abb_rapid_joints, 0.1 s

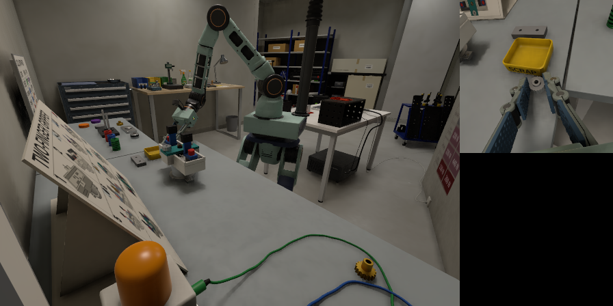R joints 54 37 -13 131 106 57 17, 405 -320 27, 81 1 -58, 1 -100 1, 25. Torso joints 330. Base. Camera 1062 319 349, -82 -42 -38, -46 89 1
MoveAbsJ [53.8,37.3,-12.7,130.5,106.2,56.8,17.5], vmax, fine, tool0;
g_MoveTo 24.8;
Set_torso [329.9];
Set_base [0.0,0.0,0.0];

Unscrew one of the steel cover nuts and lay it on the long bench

MoveAbsJ [52.1,34.1,-13.5,129.3,100.0,53.3,23.6], vmax, fine, tool0;
g_MoveTo 0.0;
Set_base [-0.2,-0.2,0.0];
